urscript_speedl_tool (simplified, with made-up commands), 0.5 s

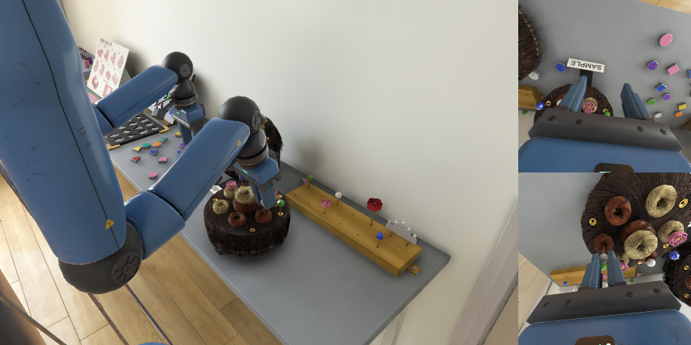R 5 473 621, 20 97 17, -64 0 77, 15. L -197 473 888, 5 100 4, -64 0 77, 63. Camera 620, -1 54 84, 100 2 0

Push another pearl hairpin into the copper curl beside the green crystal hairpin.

right: speedl(in_tool([0.013, -0.001, 0.043, 0.00, 0.00, 0.00]), a=5)
right: rq_move(229)
left: speedl(in_tool([0.000, 0.000, 0.000, 0.00, 0.00, 0.00]), a=5)
left: rq_move(83)
